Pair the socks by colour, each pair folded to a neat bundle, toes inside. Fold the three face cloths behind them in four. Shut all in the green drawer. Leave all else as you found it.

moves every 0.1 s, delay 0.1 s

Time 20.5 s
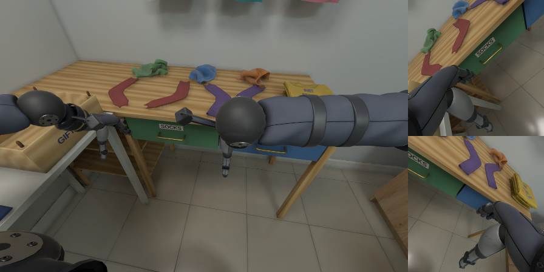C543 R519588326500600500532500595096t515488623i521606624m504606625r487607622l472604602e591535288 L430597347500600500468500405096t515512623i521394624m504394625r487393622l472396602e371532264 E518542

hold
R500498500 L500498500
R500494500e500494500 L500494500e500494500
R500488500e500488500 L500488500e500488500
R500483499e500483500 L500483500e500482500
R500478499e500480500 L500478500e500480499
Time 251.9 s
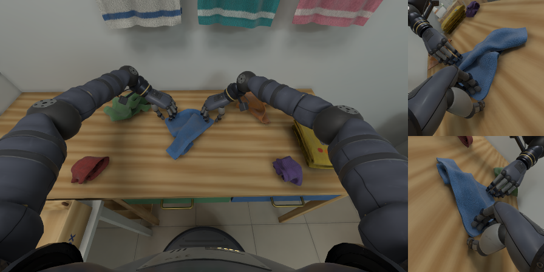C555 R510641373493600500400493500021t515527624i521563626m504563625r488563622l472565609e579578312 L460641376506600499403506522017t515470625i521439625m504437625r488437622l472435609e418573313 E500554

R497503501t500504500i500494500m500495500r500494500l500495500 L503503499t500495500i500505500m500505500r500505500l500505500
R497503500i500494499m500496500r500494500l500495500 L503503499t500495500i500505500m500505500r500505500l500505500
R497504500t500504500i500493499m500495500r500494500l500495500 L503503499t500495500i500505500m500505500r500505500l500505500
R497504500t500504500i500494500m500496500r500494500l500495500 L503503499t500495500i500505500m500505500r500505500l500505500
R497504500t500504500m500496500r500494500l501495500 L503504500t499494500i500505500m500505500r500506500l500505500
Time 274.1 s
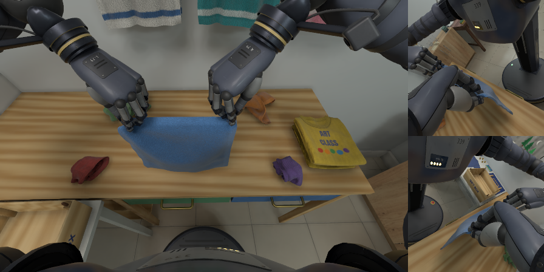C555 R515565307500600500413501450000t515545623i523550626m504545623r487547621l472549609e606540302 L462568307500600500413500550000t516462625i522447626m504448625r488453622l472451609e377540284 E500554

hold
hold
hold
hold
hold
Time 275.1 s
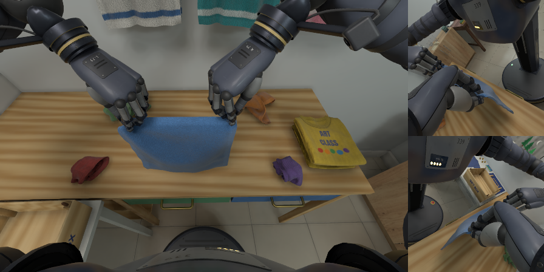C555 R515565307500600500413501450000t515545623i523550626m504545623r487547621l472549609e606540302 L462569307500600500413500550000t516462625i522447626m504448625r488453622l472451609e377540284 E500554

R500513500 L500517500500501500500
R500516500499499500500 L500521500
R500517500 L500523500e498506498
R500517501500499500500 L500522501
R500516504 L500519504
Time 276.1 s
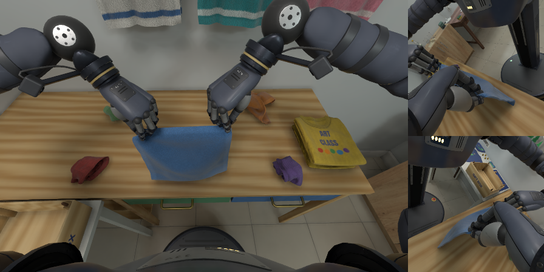C555 R515580316500600500415500448000t515545623i523550626m504545623r487547621l472549609e605548303 L462587315500600500414500551000t516462625i522447626m504448625r488453622l472451609e379547287 E500554

R500504522 L500504522e509498511
R500503523 L500503522
R499503524 L500503523
R499504525 L500505523
R500507524e490500506 L499508524
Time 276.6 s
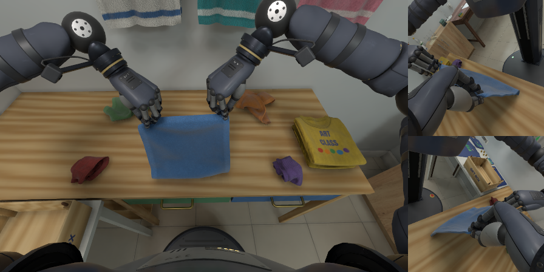C555 R515582328500600500415500448000t515545623i523550626m504545623r487547621l472549609e600550307 L462589328500600500414500551000t516462625i522447626m504448625r488453622l472451609e383548293 E500554

R500511524501500500500 L499510524501500500500
R500514524503500500500 L500513523502501500500
R500518525503500500500 L500516523503500500500e509502509
R500520524503500500500 L500519523504500501500
R500522524504500500500 L500520523505500501500
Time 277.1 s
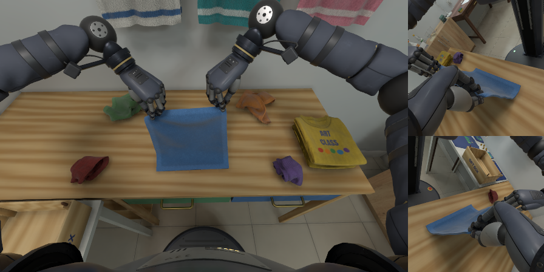C555 R515590342500600503415502448000t515545623i523550626m504545623r487547621l472549609e596552309 L462596340500600503414498551000t516462625i522447626m504448625r488453622l472451609e389550298 E500554

R500522523505500500500 L500521522504500500500
R500522523505500500500 L499520522504500500500
R499521523505500500500 L500520521505500500500
R499523523505500500500e490507504 L500521521505500500500
R500524524505500500500e491506503 L500522522506500500500
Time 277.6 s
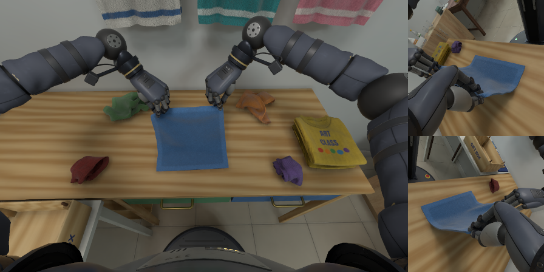C555 R515602354500599511415506448000t515546623i523550626m504545623r487547621l472549609e591557312 L462608352500599511414494551000t516462625i522447626m504448625r488453622l472451609e394555302 E500554

R500526525506500500500e490508503 L500523522506500500500
R500527524507500500500 L500524521506500500500
R500525523507500500500 L499523521507500500500
R500523520506500500500 L500521518506500500500
R499519517505500501500 L500517515505500500500
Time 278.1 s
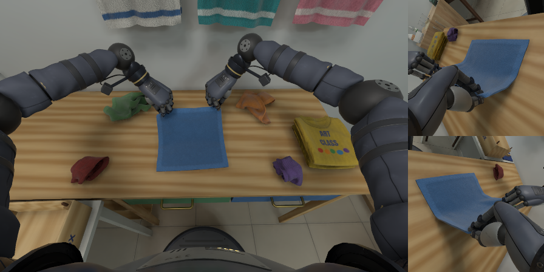C555 R515616367500598522415512449000t515546623i523550626m504545623r487547621l472549609e585563313 L462620364500598521414489550000t516462625i522447626m504448625r488453622l472451609e399561305 E500554

R500514512504500500500 L500513511504500500500
R500509508503501500500 L500508507503500500500
R500504504 L500504503502500500500
R500501501501500500500
hold
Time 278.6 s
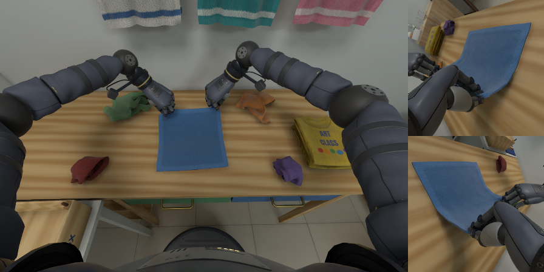C555 R515620372500597526415514450000t515546623i523550626m504545623r487547621l472549609e583565314 L462624368500597526414487550000t516462625i522447626m504448625r488453622l472451609e400563306 E500554

hold
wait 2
R500499496501500500500 L501499497501500501500
R501498493503499500500 L501498493503501501500e492494495
R502498488505498500500 L501498489506502501500
R502498483507497499500 L500498485507502501500
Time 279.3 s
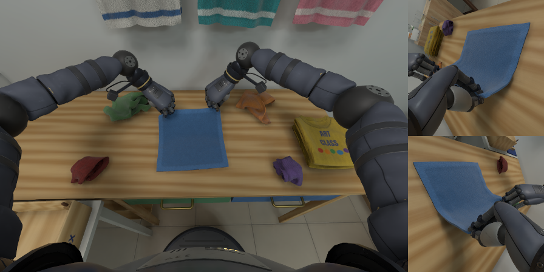C555 R515620369500595530415516449000t515546623i523550626m504545623r487547621l472549609e586565312 L462624365500595530415484550000t516462625i522447626m504448625r488453622l472451609e397561304 E500554

R502498479509497499500e524493491 L501498481508503501500
R502497478510497499500e524494490 L501497480509503502500
R503498477509497499500e523496489 L501498479510504502500
R503499476509496499500 L502499480510504501500
R502500477509496499500 L502500480509503501500
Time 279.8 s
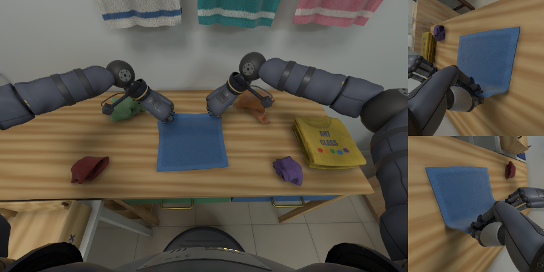C555 R516619358500589546419527448000t515546623i523550626m504545623r487547621l472549609e598563307 L463623356499589546419473551000t516462625i522447626m504448625r488453622l472451609e388559297 E500554

R501500478508496499500 L501501480508503502500
R502502477508497498500 L501502480508504503500
R503502477508497498500 L501502479508504503500
R502502476508496498500 L502503479508504502500
R502503476508496497500 L501503479508503502500e492498490
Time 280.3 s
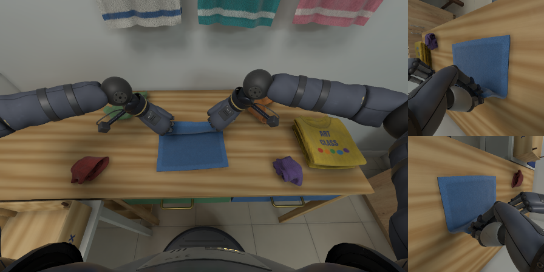C555 R517619346499581559423537448000t514546623i523550626m504545624r487547621l472549609e606562302 L463623346499581559423462551000t516462625i522447626m504448625r488453622l472451609e382559291 E500554

R502503477508497497500 L501503480508503503500e492497491
R502504479507497498500 L501503481507503503500e493499492
R502506479507497498500e506500495 L502505481507503503500
R502507480507497497500 L502506482507503503500
R502510481507498497500m501494497 L501508482507502502500
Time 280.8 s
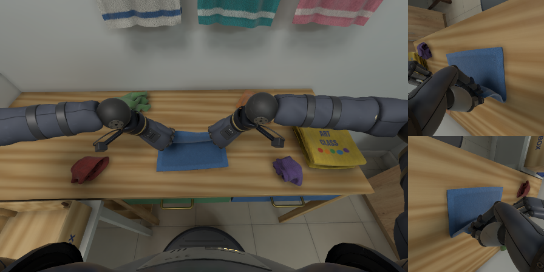C555 R518622335499572570429548450000t514547623i523550626m504545624r487547621l472549609e609563299 L464625336499571570428451549000t516462625i522447626m504449625r488453622l472451609e379559287 E500554

R502513481506498498500 L501510483506502502500
R502514482506498498500 L501511484506502502500
R502514483506498498500 L502511485506502503500
R502514484505498498500 L501510486505502502500
R501513486505499498500 L501510488504502502500
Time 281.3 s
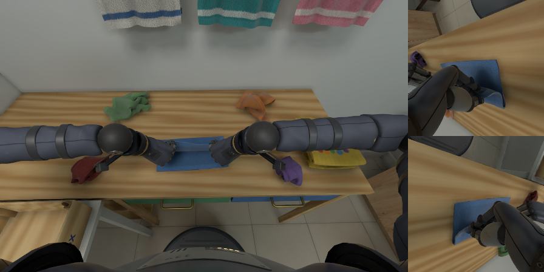C555 R519628326499564577432556453000t515547623i523550626m505546624r487547621l472549609e611569297 L465631328499563577432443546000t516462625i522447626m504449625r488453622l472451609e377564284 E500554

R501513488504499498500 L501510489504501502500
R501513490503498498500 L501511489504501502500
R501513491503498498500 L501510490503501502500
R501512491503499499500 L500509492503501502500
R501509493502500499500 L500507494502501501500
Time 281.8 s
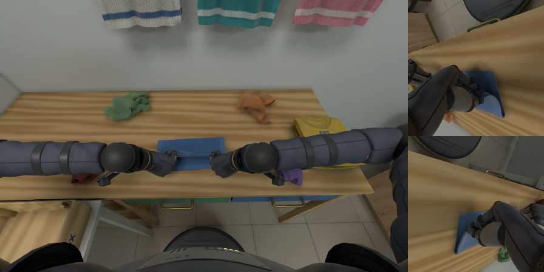C555 R519635321499559581435561455000t515547623i523550626m505546624r487547621l472549609e610575295 L465636323499558581435438543000t516462625i522447626m504449625r488453622l472451609e378569283 E500554

R501506496502500499500 L500505495
R500503498
L500501499
hold
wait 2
R501503499 L500502499501501500500
